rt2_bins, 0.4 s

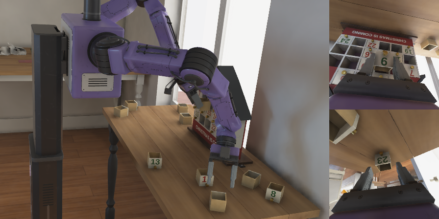R 416 -430 851, -28 -50 -82, 87 -49 0, 66. L 517 21 977, 57 0 -82, 0 100 0, 49. Base. Camera -223 -1455 1505, 35 88 -33, 94 -34 9

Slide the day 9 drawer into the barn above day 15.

0 128 128 128 128 128 128 75 136 129 130 127 126 130 148 128 128 128
